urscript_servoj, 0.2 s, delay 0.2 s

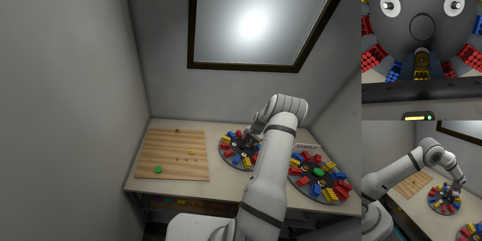R joints 22 57 80 -1 43 -147, 646 -239 53, -1 0 -100, 82 58 -1, 24. Torso joints 589. Base. Camera 6 158 807, 73 7 -67, 10 -99 0
servoj([0.3858, 0.9992, 1.4016, -0.0099, 0.7487, -2.5632])
rq_move(199)
set_torso([0.589])
set_base([0.000, 0.000, 0.0000])

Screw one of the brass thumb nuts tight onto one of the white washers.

servoj([0.3848, 1.0001, 1.4004, -0.0130, 0.7495, -1.9165])
rq_move(217)
